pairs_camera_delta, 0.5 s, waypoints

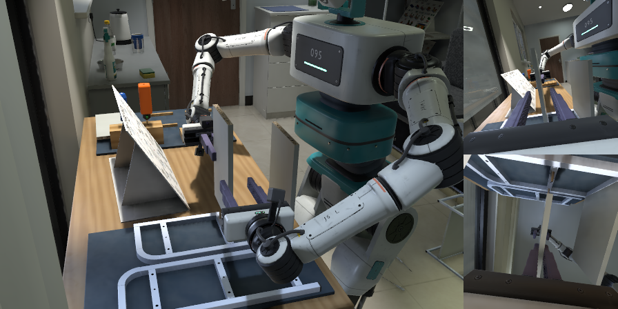R -35 0 1087, 25 42 -87, 97 -10 23, 12. L 12 68 936, -26 -40 88, 97 -9 24, 50. Base. Camera 675, 0 -90 -43

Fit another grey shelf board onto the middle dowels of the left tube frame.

R: position x=+0 y=+0 z=-2 rotation rx=-0.4 ry=+0.2 rz=-0.4 grip=-6 | L: position x=-37 y=-51 z=+114 rotation rx=+1.5 ry=+0.3 rz=-0.5 | base forward=+0 left=+0 turn_left=+0.0
